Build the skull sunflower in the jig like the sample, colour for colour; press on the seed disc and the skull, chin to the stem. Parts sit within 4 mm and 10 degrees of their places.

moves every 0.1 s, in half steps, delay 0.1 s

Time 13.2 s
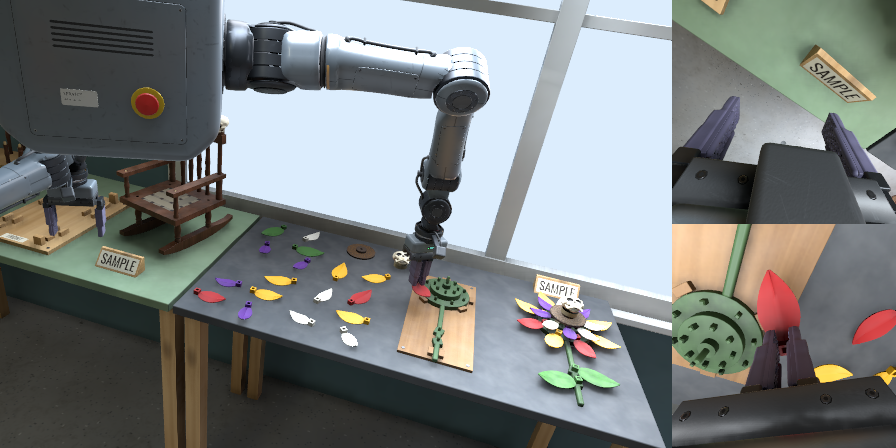C527 R576670514500600500404500471013e561537476 L364658510500600500599500517094e339616425

R584512480500522498500e500504542
R567516483500512500500e498514544
R543518490500506500500
R522518494
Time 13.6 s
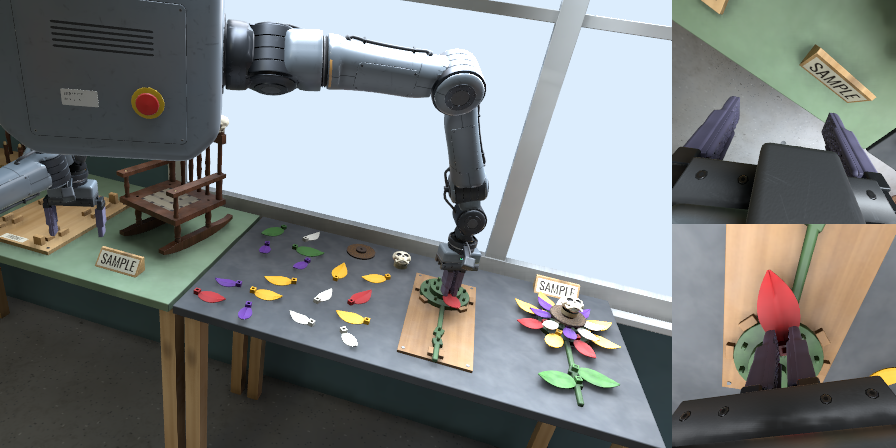C527 R595673509500600500401500488013e560539484 L364658510500600500599500517094e339616425

R508512497
hold
hold
hold
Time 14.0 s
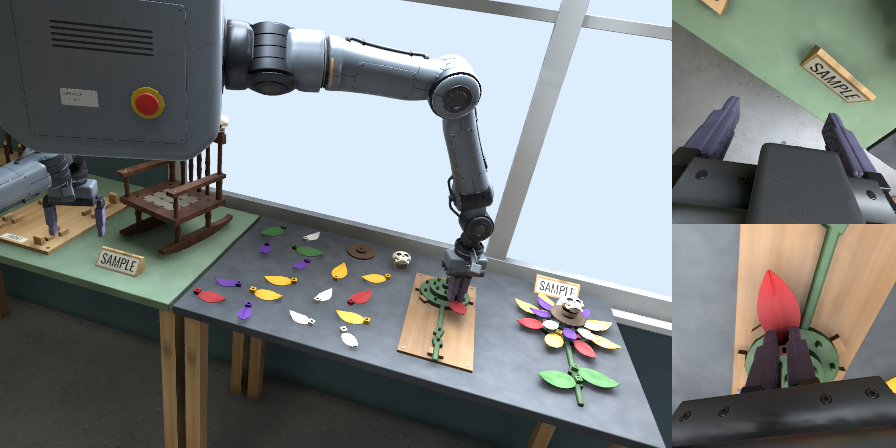C527 R598675508500600500401500489013e560542487 L364658510500600500599500517094e339616425

R500504500
R500508500
R500508500
R500508500
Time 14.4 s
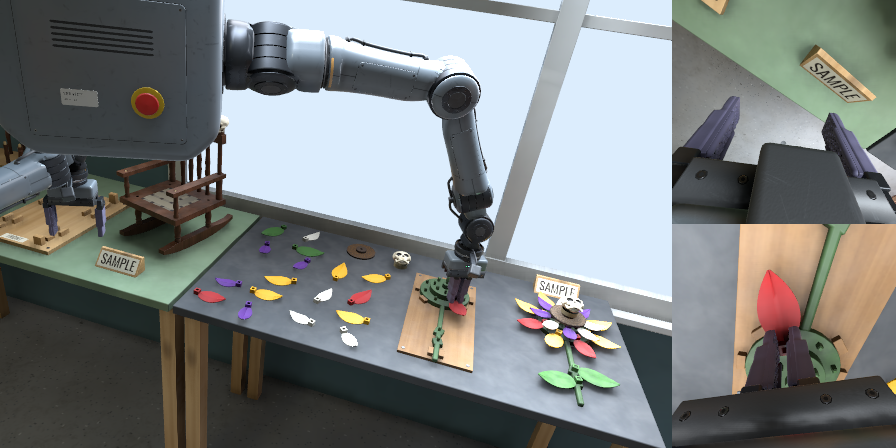C527 R598677508500600500401500489013e560542488 L364658510500600500599500517094e339616425

R500510500
R500510500
R500510500
R500510500
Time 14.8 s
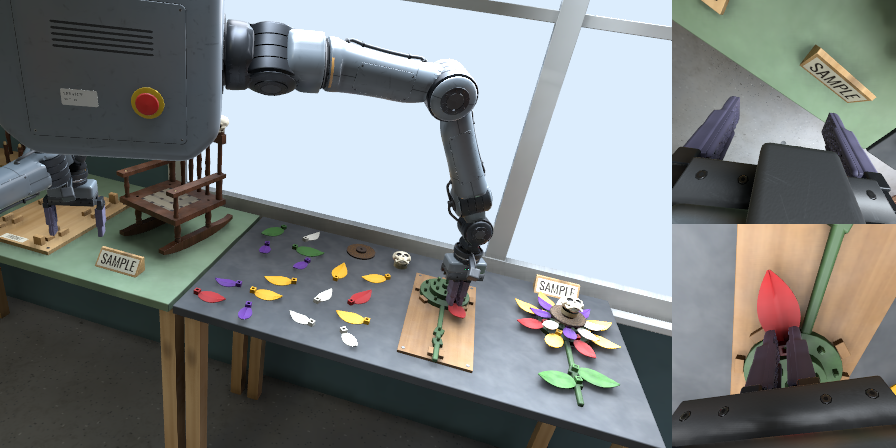C527 R598679508500600500401500489013e559544490 L364658510500600500599500517094e339616425

hold
hold
R500500500
hold
R500500500500500500510
R500500500500500500508
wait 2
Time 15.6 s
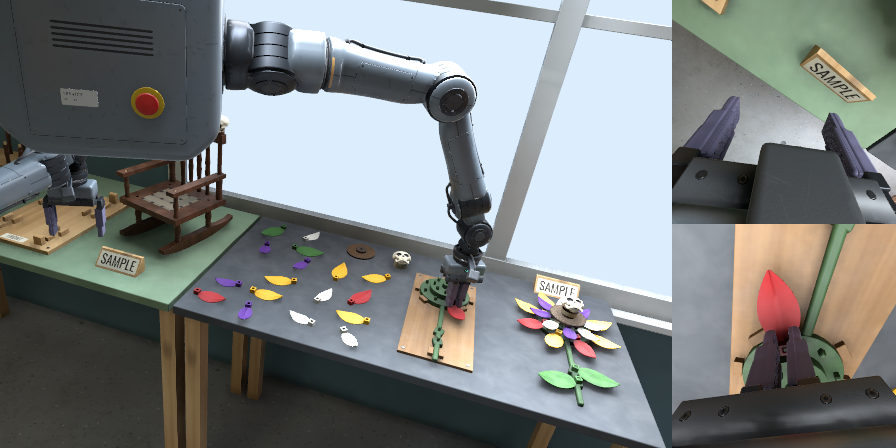C527 R598680508500600500401500489013e559545491 L364658510500600500599500517094e339616425

hold
hold
R500498500
R498486500
R492476499
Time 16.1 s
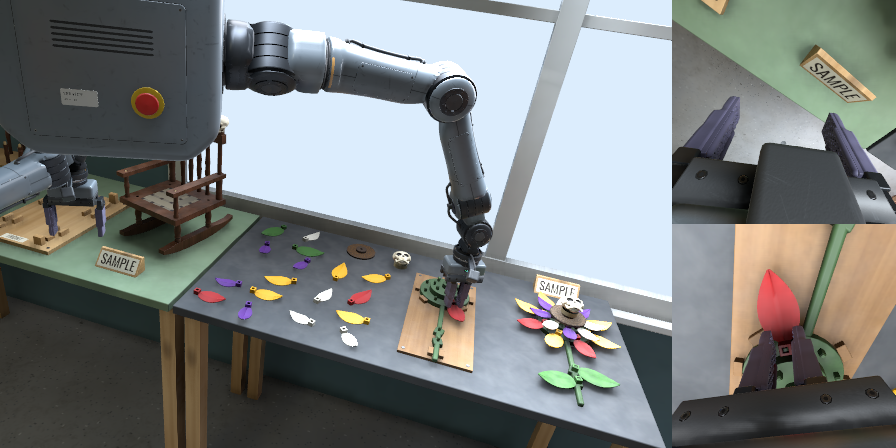C527 R598680508500600500401500489021e559545491 L364658510500600500599500517094e339616425

R466476499500494500500
R436480500500486500506
R412486501500478500500
R400492500500472500500
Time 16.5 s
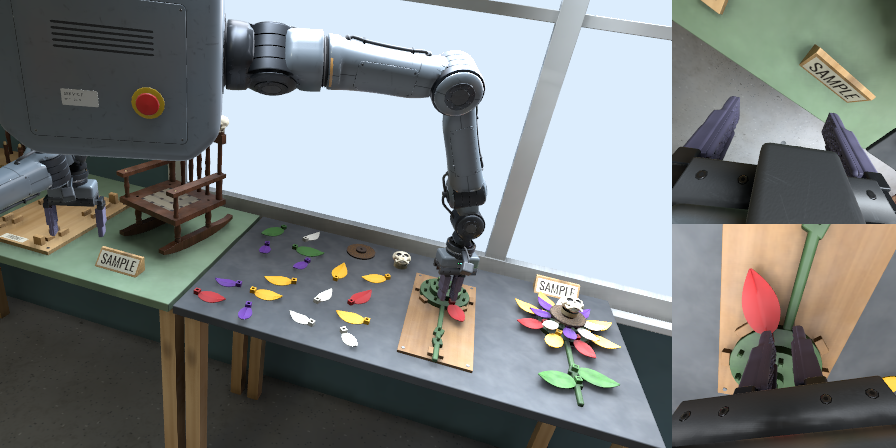C527 R591675508501600500401501484021e560539483 L364658510500600500599500517094e339616425

R396494500500470502500
R393496498500470502500
R393498498500470500500
R392500501500470500500
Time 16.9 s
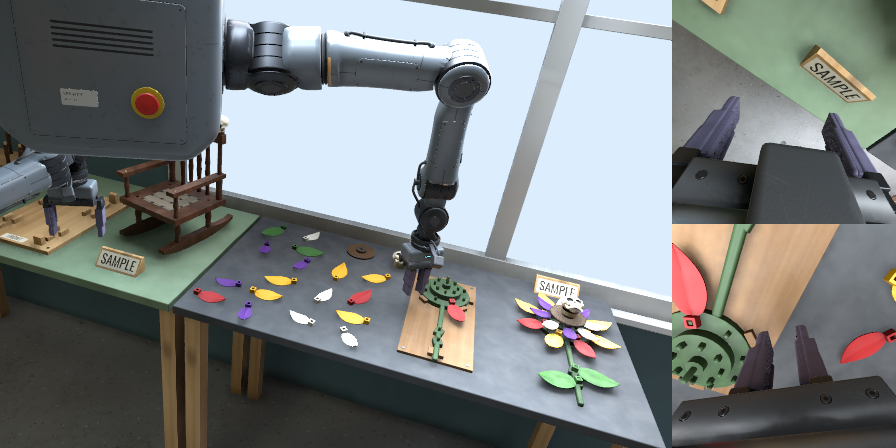C527 R568673508500600500407500462027e561534478 L364658510500600500599500517094e339616425

R393500498498472500500
R394500500500472500500
R394502500500470502500
R393504498500470502500
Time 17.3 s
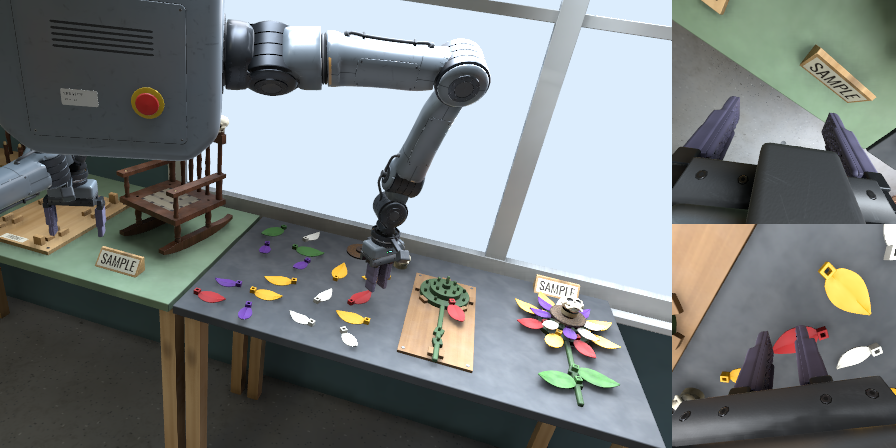C527 R544673508501600500418501442027e561534481 L364658510500600500599500517094e339616425

R394504500500470500500
R394504500500470500500
R395506498500472500500
R395506498500470500500
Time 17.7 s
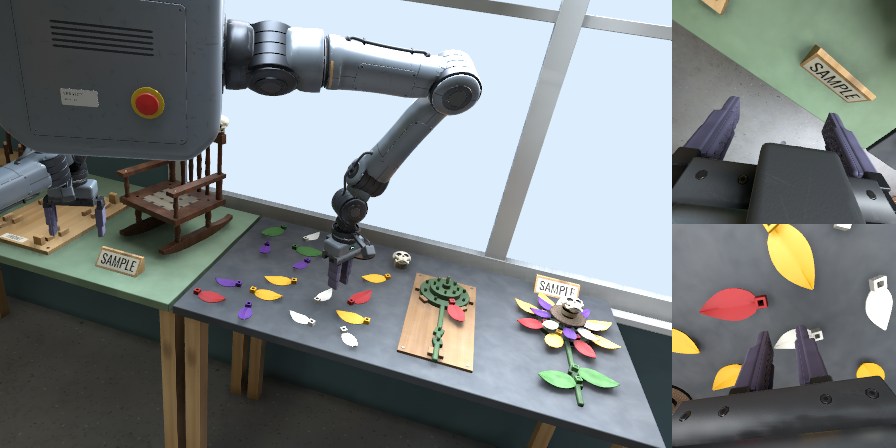C527 R520674508500600501434501425027e560541489 L364658510500600500599500517094e339616425

R394508500500470500500
R394508500498470500500
R394510500498472500500e458568583
R398512500500472500500e444568588
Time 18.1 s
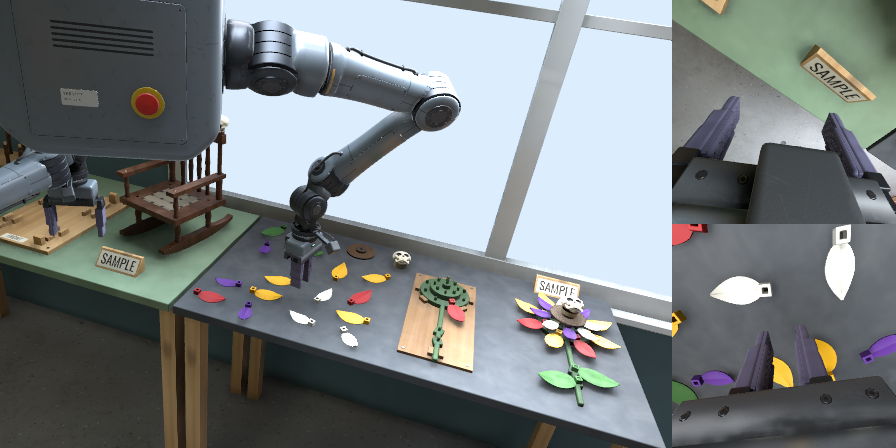C527 R496675508500600500453500412027e555555503 L364658510500600500599500517094e339616425

R410514501500478500500
R428516499500486500500
R454516499
R474514499500498500500
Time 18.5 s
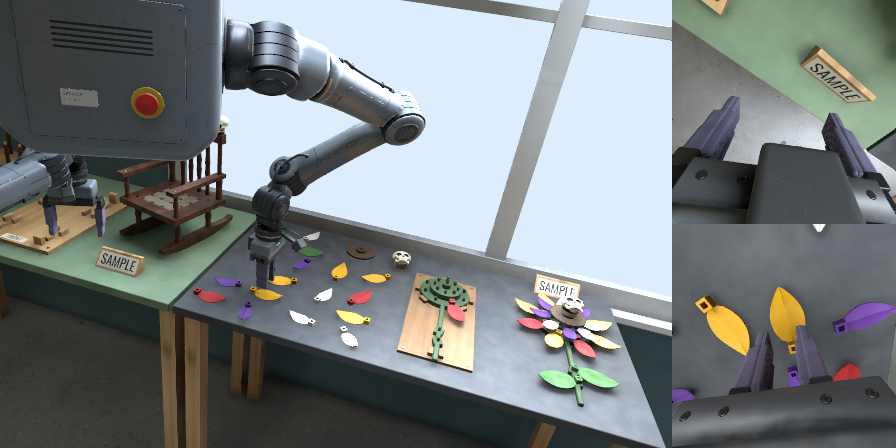C527 R476678508500600500469501405027e542569520 L364658511500600500599500517094e339616425

R490508501
hold
R500500500
hold
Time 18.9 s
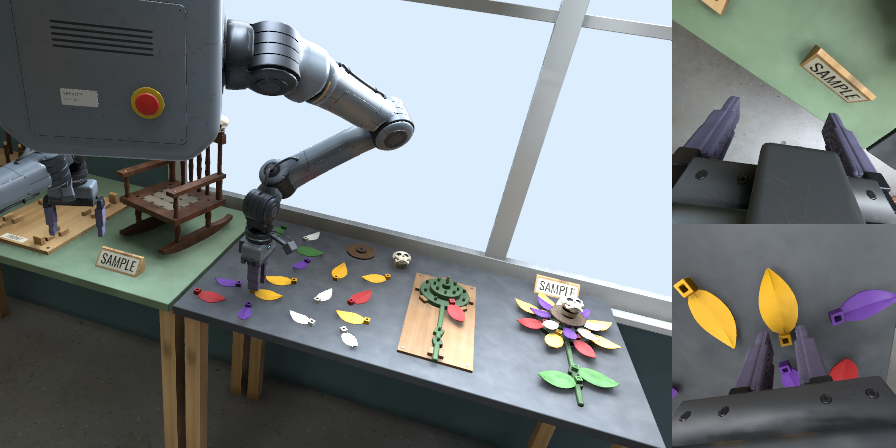C527 R473680508500600500470501405027e539572522 L364658510500600500599500517094e339616425

R500502500
R502510500500498500500
R502518500500494500500
R500520500
R500516500
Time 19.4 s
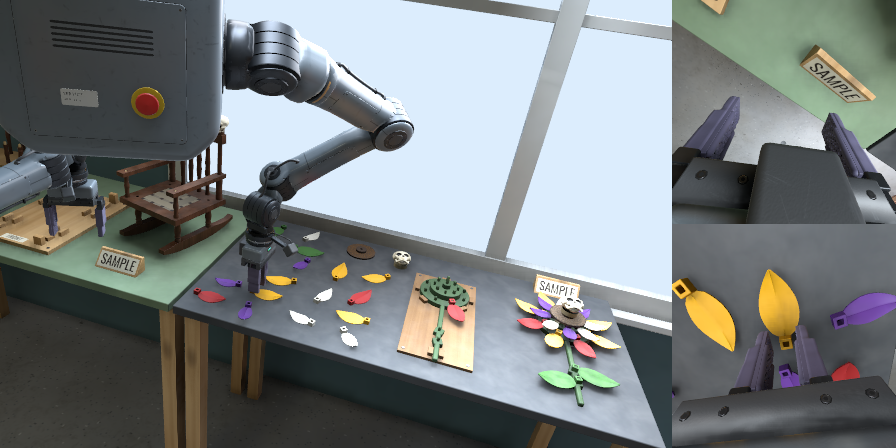C527 R473682508500600500472501404027e538573522 L364658510500600500599500517094e339616425

R500510500
hold
hold
R500498500500500500483
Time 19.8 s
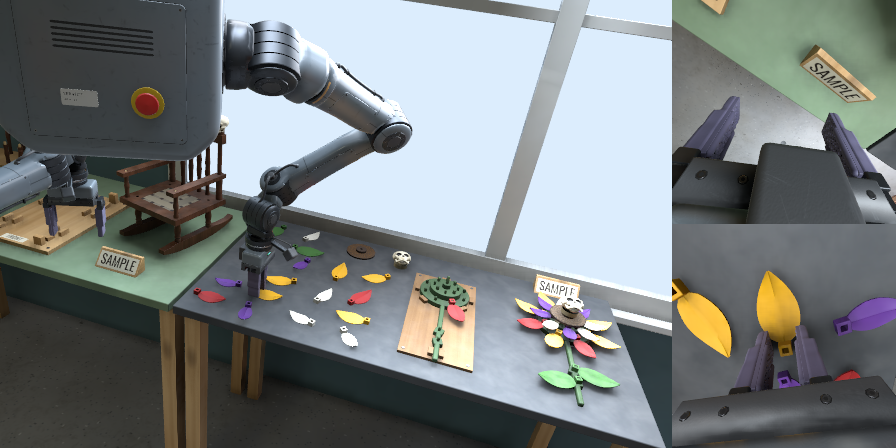C527 R473685508500600500472500404027e538574522 L364658510500600500599500517094e339616425

hold
hold
hold
hold
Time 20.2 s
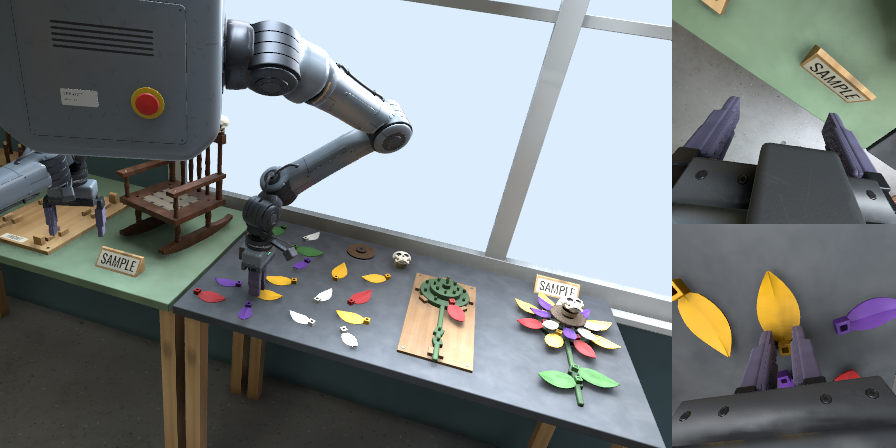C527 R473685508500600500472500404014e538574522 L364658510500600500599500517094e339616425

R500500500500500500495
hold
R506490501
R518480500
R542474502500502500500
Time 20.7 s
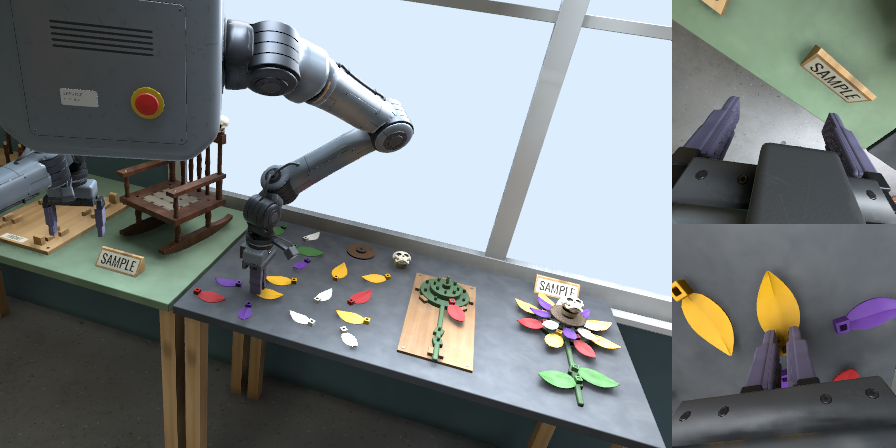C527 R474683508500600500472500404013e539573522 L364658510500600500599500517094e339616425

R567474503500506500500
R587474503500508500500
R599474502500508500500
R605476504500508500500
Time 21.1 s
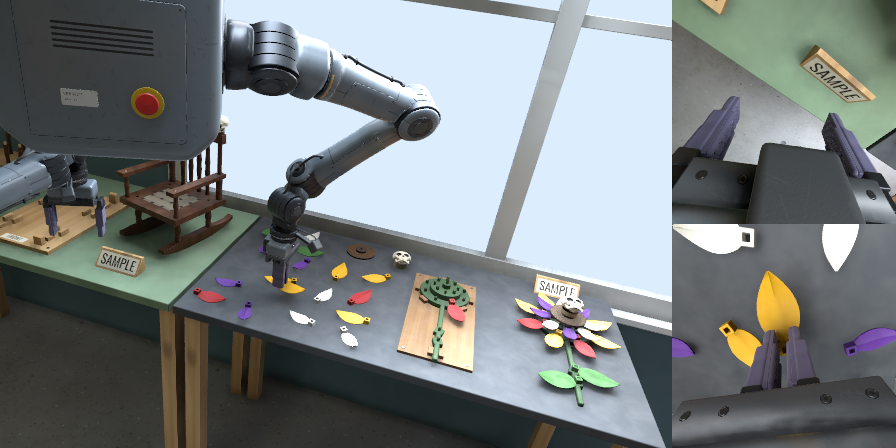C527 R490677509500600500468501405013e549562512 L364658511500600500599500517094e339616425

R605480506500508500500
R605482506500510500500
R605482504500510500500
R607482504500510500500
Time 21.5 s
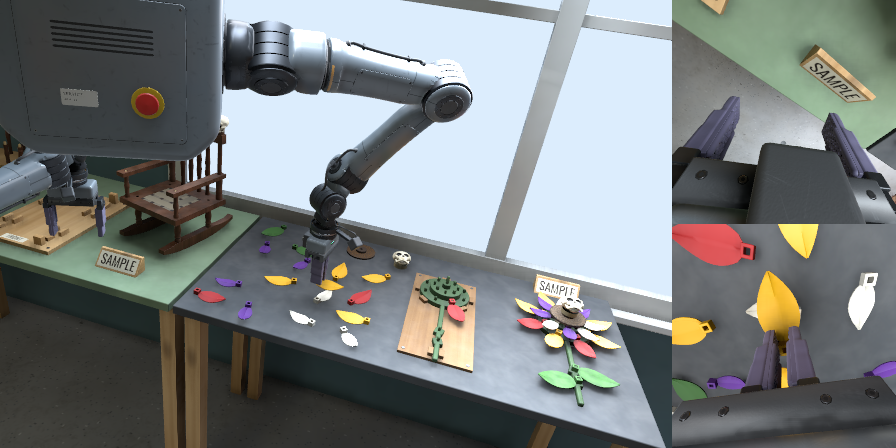C527 R513672510500600500461500408013e558545494 L364658510500600500599500517094e339616425

R607484506500510500500e510454441
R607486506500508500500e505464445
R605488506500508500500
R607490504500510500500
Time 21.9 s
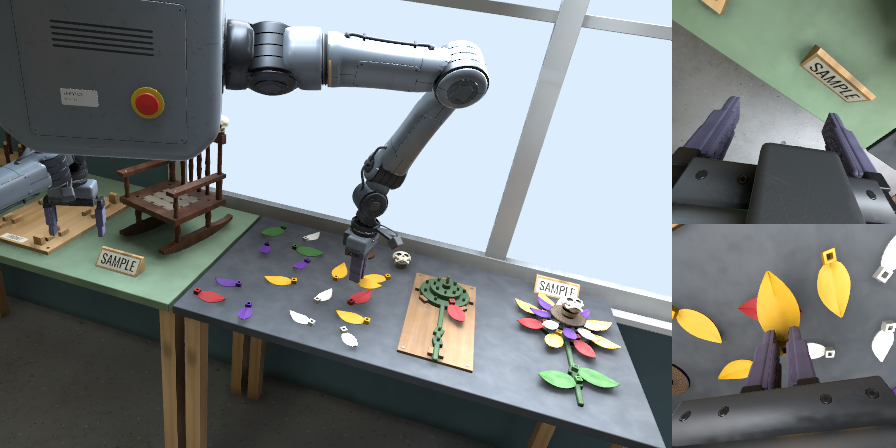C527 R537669510500600500455500411013e561535481 L364658510500600500599500517094e339616425

R607490506500510500500
R607490506500510498500
R607492504500510498500
R607496506500508500500e500502500
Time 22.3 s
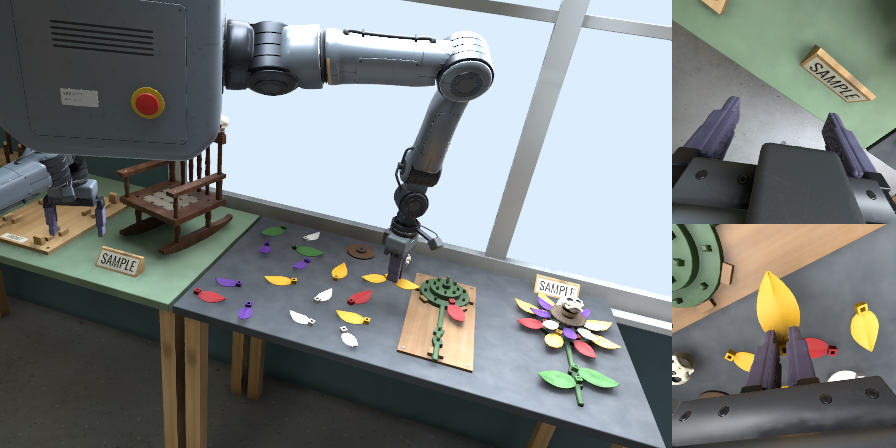C527 R561667512500600500448500415013e560531476 L364658510500600500599500517094e339616425

R607498506500510500500e501510508
R605500506500510498500e502518516
R607504506500510498500e501522526
R605512506500508500500e502534538
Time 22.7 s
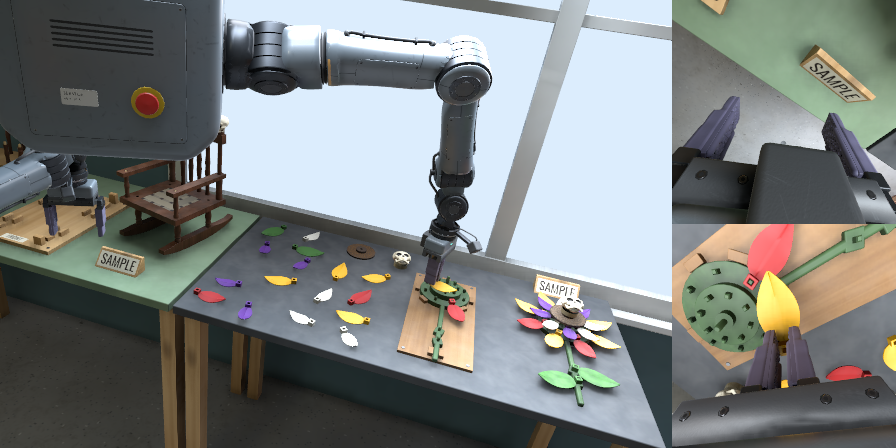C527 R585667513500600500442500419013e561533478 L364658510500600500599500517094e339616425

R601520504500508500500
R587526505
R567532503500504498500
R538532502
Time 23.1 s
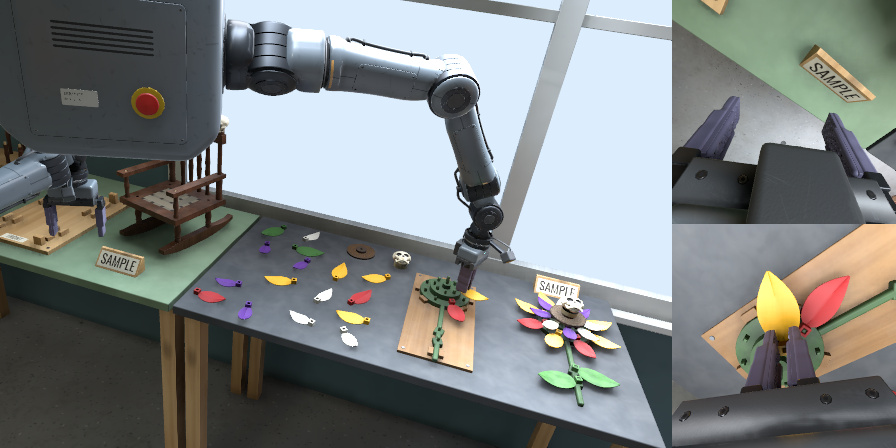C527 R606671514499600500438500421013e560542489 L364658511500600500599500517094e339616425

R516528498
R504516498
hold
hold
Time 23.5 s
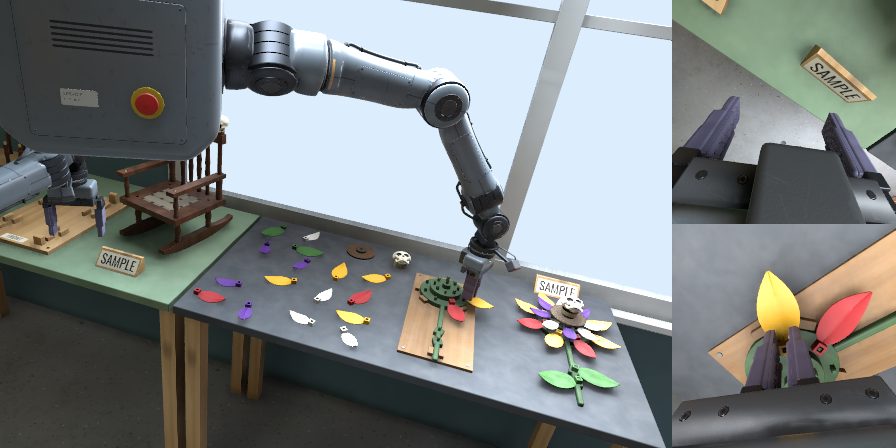C527 R609676514500600500437500422013e558549495 L364658510500600500599500517094e339616425

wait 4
R500500498
hold
hold
hold
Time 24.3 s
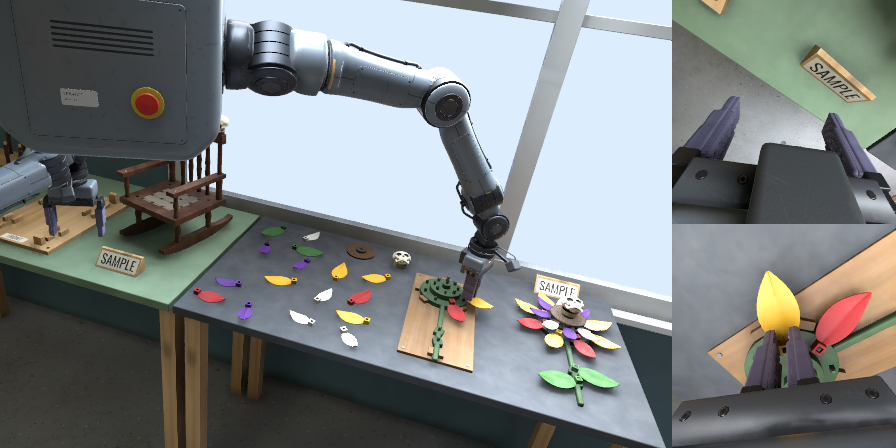C527 R609676513500600500437500422013e558549495 L364658510500600500599500517094e339616425

R500502502
R502502502
R500504502
R500506500
R500510500
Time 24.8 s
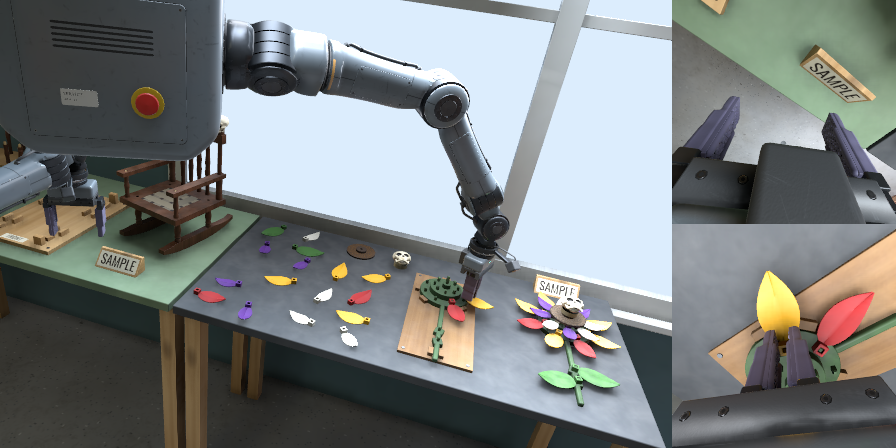C527 R609677514500600500437500422013e558549495 L364658510500600500599500517094e339616425

R500512500
R500510500
R500510500
hold
